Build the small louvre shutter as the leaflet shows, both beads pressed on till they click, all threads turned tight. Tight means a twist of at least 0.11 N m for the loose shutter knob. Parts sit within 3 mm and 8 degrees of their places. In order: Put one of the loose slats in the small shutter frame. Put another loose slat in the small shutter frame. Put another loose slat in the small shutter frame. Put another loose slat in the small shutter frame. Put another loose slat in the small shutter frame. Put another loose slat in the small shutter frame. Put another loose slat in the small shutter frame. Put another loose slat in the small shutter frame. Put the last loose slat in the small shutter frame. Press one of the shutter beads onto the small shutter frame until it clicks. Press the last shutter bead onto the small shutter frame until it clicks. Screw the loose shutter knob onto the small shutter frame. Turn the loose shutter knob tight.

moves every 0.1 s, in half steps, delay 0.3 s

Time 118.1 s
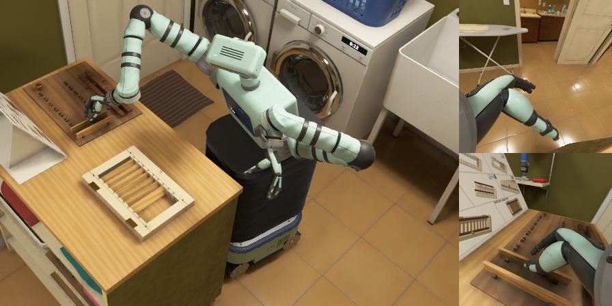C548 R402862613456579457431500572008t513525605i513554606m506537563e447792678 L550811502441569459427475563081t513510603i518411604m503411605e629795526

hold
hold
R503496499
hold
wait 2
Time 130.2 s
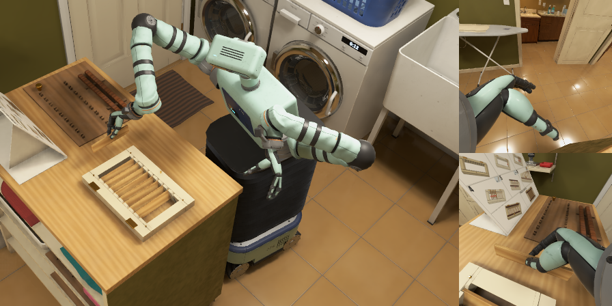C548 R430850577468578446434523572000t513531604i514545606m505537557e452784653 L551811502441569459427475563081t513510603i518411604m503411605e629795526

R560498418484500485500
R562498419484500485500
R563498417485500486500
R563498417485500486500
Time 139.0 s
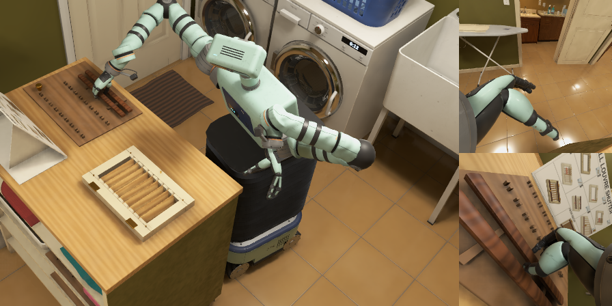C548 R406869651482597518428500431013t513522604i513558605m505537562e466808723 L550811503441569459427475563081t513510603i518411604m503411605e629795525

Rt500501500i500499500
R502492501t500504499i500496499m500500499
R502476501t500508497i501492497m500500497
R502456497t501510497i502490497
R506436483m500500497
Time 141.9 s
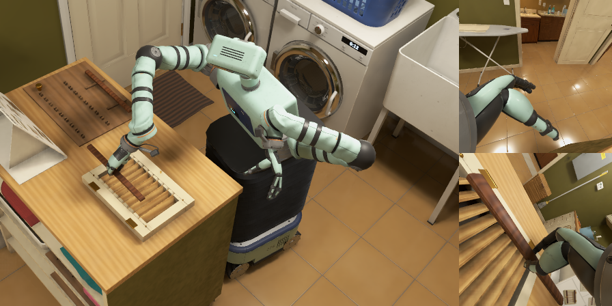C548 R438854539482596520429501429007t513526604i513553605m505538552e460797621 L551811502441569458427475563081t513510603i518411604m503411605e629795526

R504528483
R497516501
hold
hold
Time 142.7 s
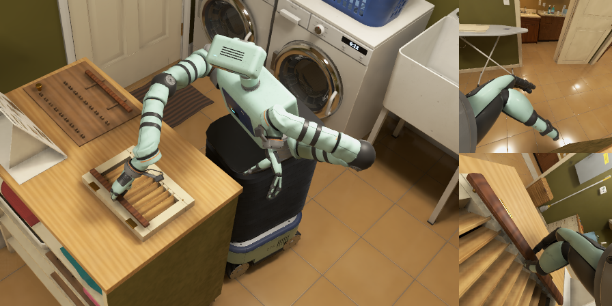C548 R442861521482597519430501429007t513526604i513553605m505538552e473810605 L551811502441569459427475563081t513510603i518411604m503411605e629795526

R501506506
R501506506
R502504504
R501502503
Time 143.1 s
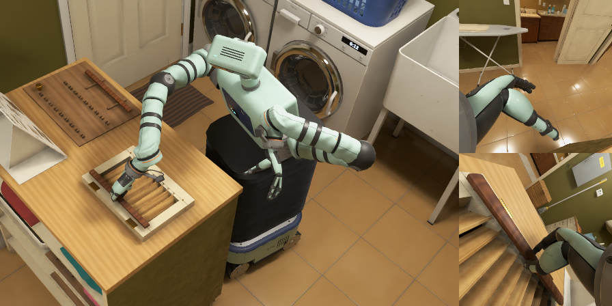C548 R442863521479597516431497428007t513526604i513553605m505538552e471809606 L551811502441569459427475563081t513510603i518411604m503411605e629795526

R500500504
hold
hold
R500500504501500498500
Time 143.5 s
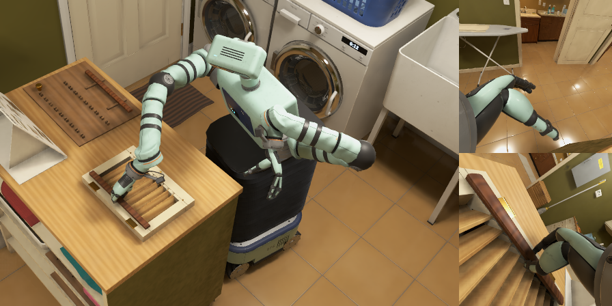C548 R442864521479596516431497428007t513526604i513553605m505538552e471810606 L551811502441569459427475563081t513510603i518411604m503411605e629795526

R500498504502500497500
hold
R500502504
hold
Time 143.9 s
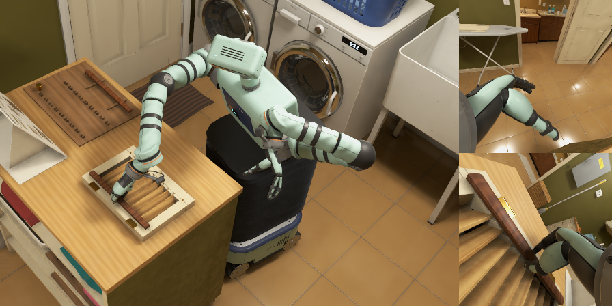C548 R442864521479597516431497428007t513526604i513553605m505538552e471810606 L551811502441569459427475563081t513510603i518411604m503411605e629795525

R501504506
hold
hold
R500504504501502498500
R501502506502502497500
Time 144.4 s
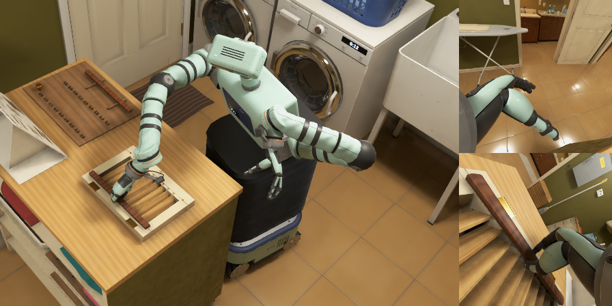C548 R442864521480597516431498428007t513526604i513553605m505538552e471810606 L551811502441569459427475563081t513510603i518411604m503411605e629795525

R501504506
hold
R501506506
R501508506
hold
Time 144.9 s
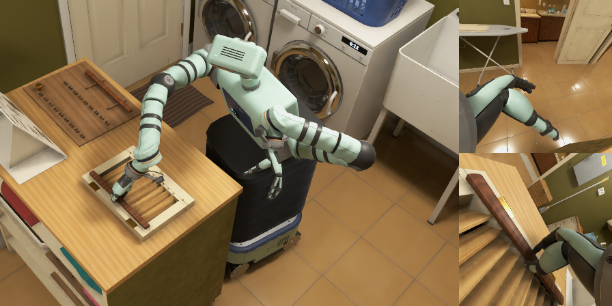C548 R442864521481597517430499428007t513526604i513553605m505538552e471810605 L551811502441569459427475563081t513510603i518411604m503411605e629795525

hold
Rt500505499i501495499
R500510504t500499500i500499500
Ri500501500
Rt500499500i500502500
Rt500499499i500503500
Rt500498500i500505501
R501508506t500497500i500506501
Ri499507501
Rt500499500i499507502
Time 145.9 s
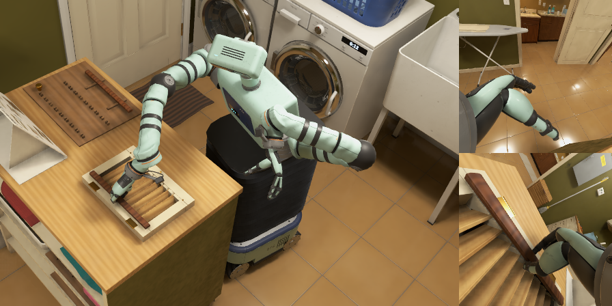C548 R442864521481597516430498428011t513523604i513553604m505538552e471811605 L551811502441569459427475563081t513510603i518411604m503411605e629795525

R500504504i499508502
R500496504501502498500i500508502
R498482503501504498500i500508502
R498474503496508495500i500506501
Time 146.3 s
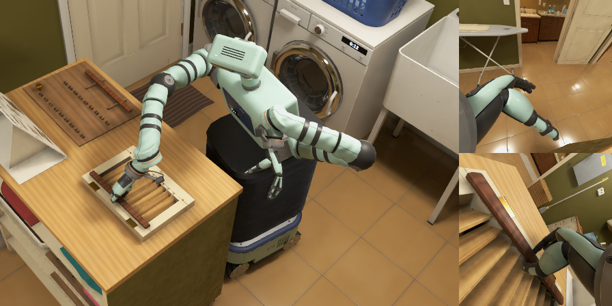C548 R442864522481597517430498428013t513520604i513555604m505538552e471811605 L551811502441569459427475563081t513510603i518411604m503411605e629795525

R501476506491516492500t500499500i500499500m500499504
R501484506488524490500i500497499m500498506
R500490504486526489500m500499507
R498496506486524489500t500499500m500500505
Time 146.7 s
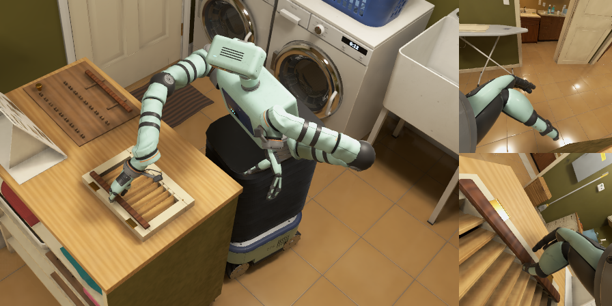C548 R442861521484597516427499432017t513521604i513563606m505538553e471809605 L550811502441569459427475563081t513510603i518411604m503411605e629795525

R498496506485524490500m500500504
R498494506487522491500m500500502
R498494506491518492500m500500502
R500496504494512494500
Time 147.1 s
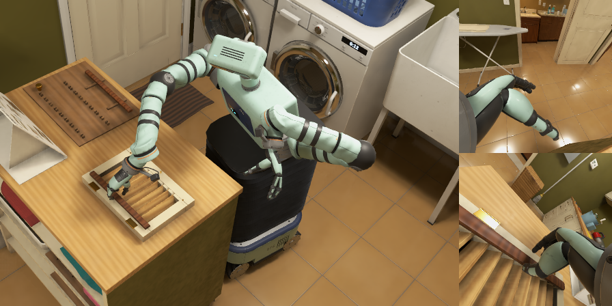C548 R442860522495600508415500447016t513520604i513560605m505536560e471809606 L551811502441569459427475563081t513510603i518411604m503411605e629795526

R502498504497506498500
hold
hold
hold
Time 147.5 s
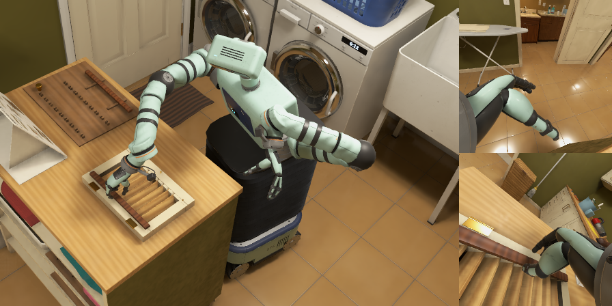C548 R441859522501600501409501457016t512519604i513560605m505536562e470809606 L551811502441569459427475563081t513510603i518411604m503411605e629795526

hold
R501498506
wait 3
R501492503t500504500i500496500
R501490503497498501500
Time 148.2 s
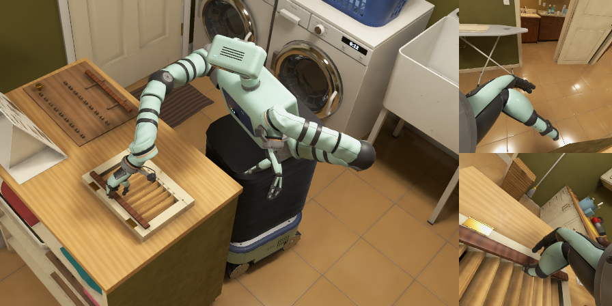C548 R442860522500600501409501458016t512519604i513560605m505536562e470808607 L551811502441569459427475563081t513510603i518411604m503411605e629795526

Rt500504500
Rt500504500i500496500
R502500504i500496500
R502502504t500503500
Rt500504500i500496500
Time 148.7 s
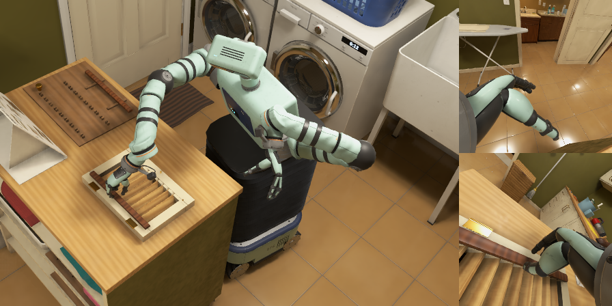C548 R442859522500600500410500457011t513523604i513557605m505536562e470808607 L551811502441569459427475563081t513510603i518411604m503411605e629795526

R500500504i500496500
R500500504t500504500i501496500
R502502504t500504500i501496500
R502502504t500504500i501496500
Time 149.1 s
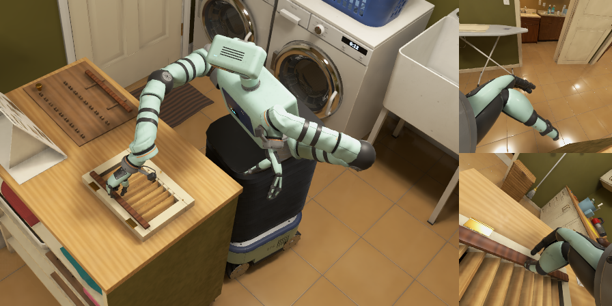C548 R442859522500600500410500457005t513526604i513553605m506536562e470808607 L551811502441569459427475563081t513510603i518411604m503411605e629795526

R501504503t500504500i500496500
R500510504t500504500i500496500
R501518506t500504500i500496500
R501524506
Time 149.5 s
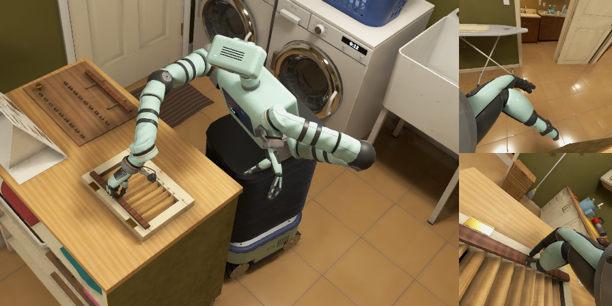C548 R442860522500600500410500457000t513531604i514548605m505536562e469808607 L551811502441569459427475563081t513510603i518411604m503411605e629795526

R499532502t500504499i501495498m500500499
Rt500507498i501491497m500500497
R498528503
R498516503i502490497m500500497
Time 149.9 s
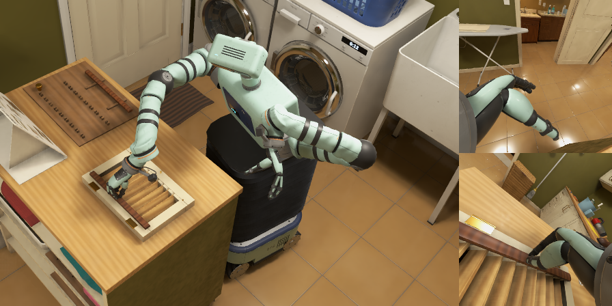C548 R442861522500600499410499457000t513535604i514546606m505536562e469809607 L551811503441569458427475563081t513510603i518411604m503411605e629795525

R498502503m500500497
R498488503
R501476503t500508497m500500497
R504474505
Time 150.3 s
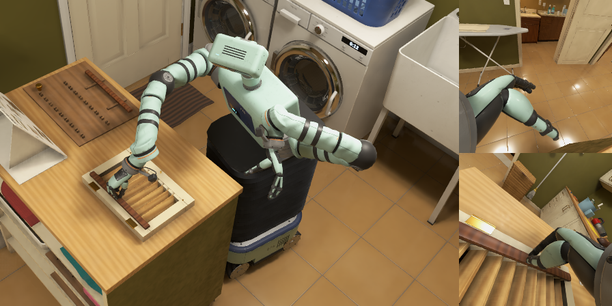C548 R442861522500600499410500457000t513535605i514546606m506536559e469810607 L551811502441569459427475563081t513510603i518411604m503411605e628795525

Rm500500498
Rm500501498
hold
hold
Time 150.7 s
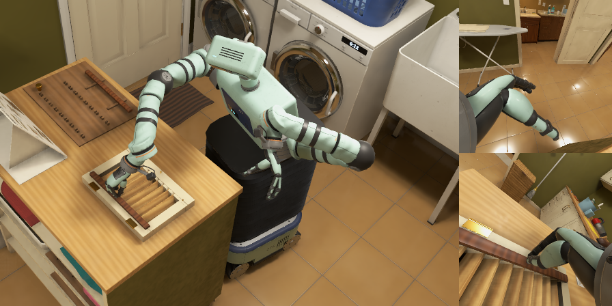C548 R441859522500600500410500457000t513535604i515543605m506536556e470807607 L550811502441569459427475563081t513510603i518411604m503411605e629795526

hold
R501474506t500505498i500495498m500500501
R499452513t500495500i499505500m500499504
R492452545502498501500t500484500i498516500m500499506
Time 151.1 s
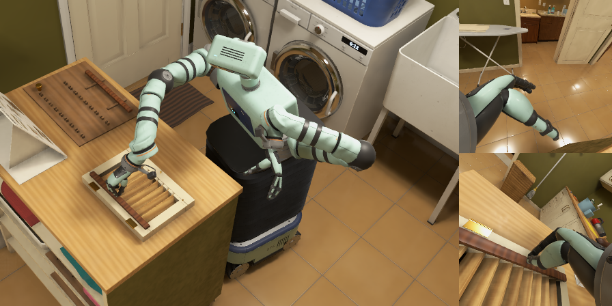C548 R442858522500600500410500457000t513535604i515543605m506537554e470807607 L551811502441569459427475563081t513510603i518411604m503411605e629795526

R487462580505494503500t500481500i499520500m500499507
R481480600507494504500t500485500i499516500e439460584
R478494607508494503500m500500502e445468586
R478500607508494503500m500501501e452474588
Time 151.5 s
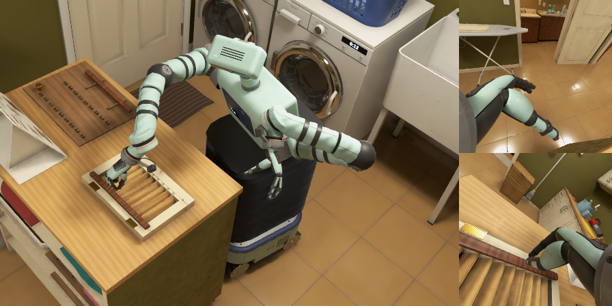C548 R441851525499600501410500456000t513531604i514547605m506537558e467801611 L551811502441569459427475563081t513510603i518411604m503411605e629795526

R481502607508494503500
R480504608508494503500
R480502608509492504500i500499500
R480502608509492504500
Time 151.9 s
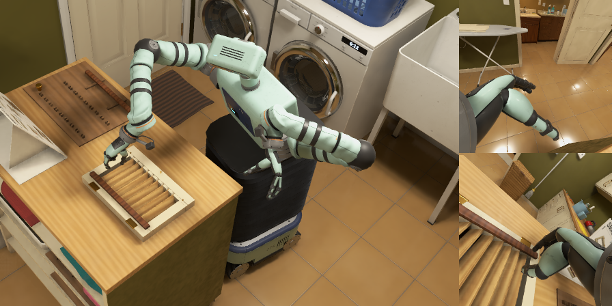C548 R436849547496600504412498452021t512516604i513563605m506536562e455792632 L551811502441569459427475563081t513510603i518411604m503411605e629795526

R480502608508494503500
R478502607508494503500
R478502607509494504500
R478502607509494504500
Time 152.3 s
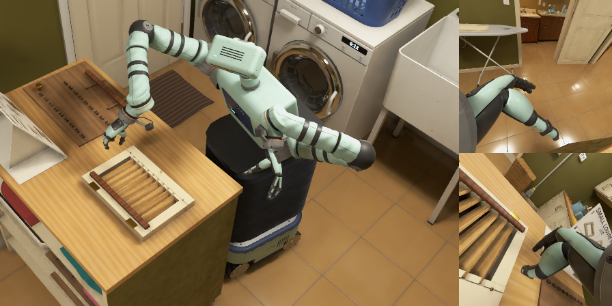C548 R432850571492599509415498447022t512515604i513563605m506537562e449788653 L551811502441569459427475563081t513510603i518411604m503411605e629795526

R480502608508494503500
R480502608508494503500
R480502608509494504500
R479502606509492504500
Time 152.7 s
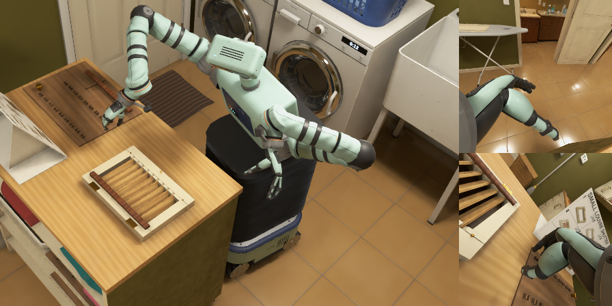C548 R427850594488598513418498442022t512515604i513562605m506537562e448788674 L551811502441569459427475563081t513510603i518411604m503411605e629795526

R479504606509492504500
R480502608508494505500
R480502608507494504500
R479504606508494503500
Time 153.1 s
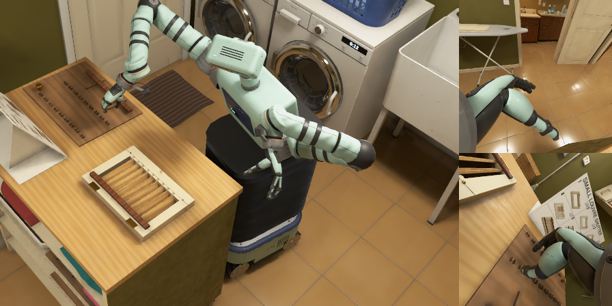C548 R423851617484597518422499438022t512515604i513562605m506537562e453793697 L551811502441569459427475563081t513510603i518411604m503411605e629795526

R480510604508494503500
R483528593507494504500
R486546577507496504500
R494548546
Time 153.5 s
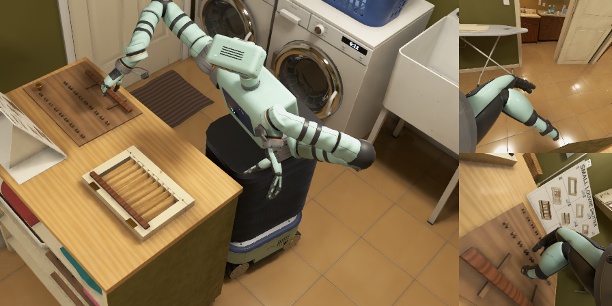C548 R418852640480596521425499434022t512515604i513562605m506537562e463804718 L551811503441569459427475563081t513510603i518411604m503411605e629795526

R501542517
R501524503
hold
hold
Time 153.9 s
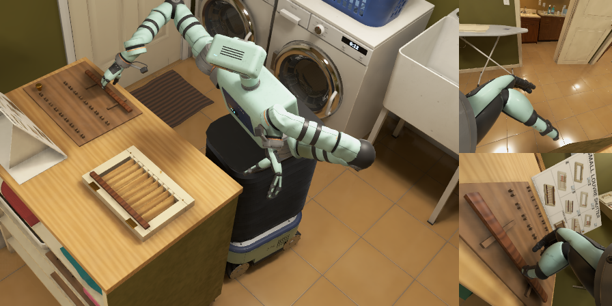C548 R415861656477594524427500431022t512515604i513562605m506537562e473812729 L551811503441569458427475563081t513510603i518411604m503411605e629795525

hold
hold
hold
R501496498
R502496497
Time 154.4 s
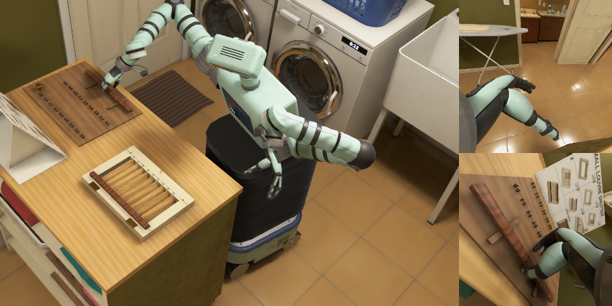C548 R414864657477594525427500431022t512515604i513562605m506537562e473812729 L551811503441569458427475563081t513510603i518411604m503411605e629795525

hold
hold
hold
R501514503t500505500i500495500
R499528502
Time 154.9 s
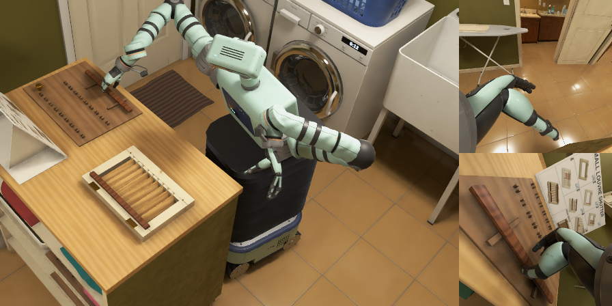C548 R414864656477594525427500431022t512515604i513562605m506537562e473812728 L551811503441569459427475563081t513510603i518411604m503411605e629795525

R500520500502498501500t500505500i500495500
R502504501t500504500i500495500
Rt500504500i500495500
Rt500504500i500495500
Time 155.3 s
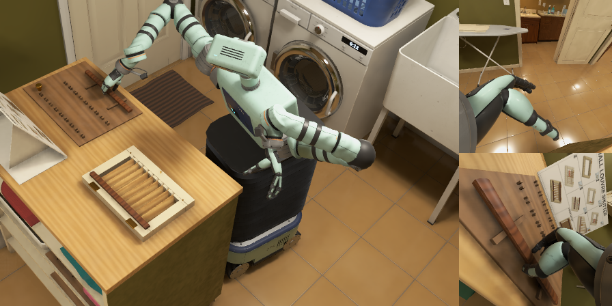C548 R414868656477594525427500431016t513519604i513558605m506537562e472812728 L551811503441569458427475563081t513510603i518411604m503411605e629795525

Rt500504500i500494500
Rt500502500i500499500
Rt500504499i501494498m500500499
R502494501t501509497i502490496m500500497
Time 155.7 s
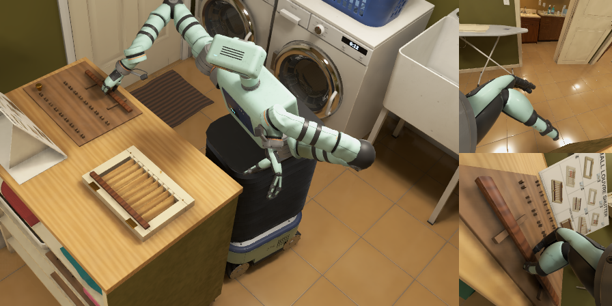C548 R414869656476594525428500431010t513523605i513554606m506537562e472812728 L551811503441569458427475563081t513510603i518411604m503411605e629795525

R502478501t501513496i502486495
R502460501t501514496i502488496m500500497
R502450501i502488496m500500497
R503448499
R502450501m500500497
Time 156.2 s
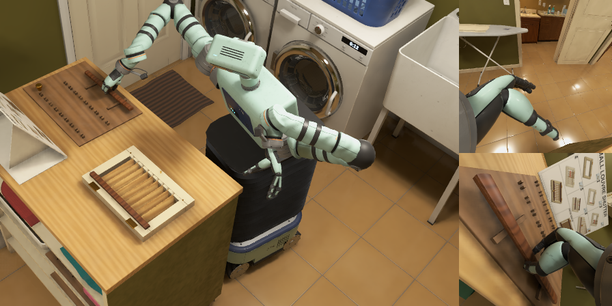C548 R414867656476594525428500431008t513524604i513551605m506537560e472812728 L550811503441569459427475563081t513510603i518411604m503411605e629795525

R503450499e502474494
R515444476e488466482
R530442446m500500498
R542458424501500503500
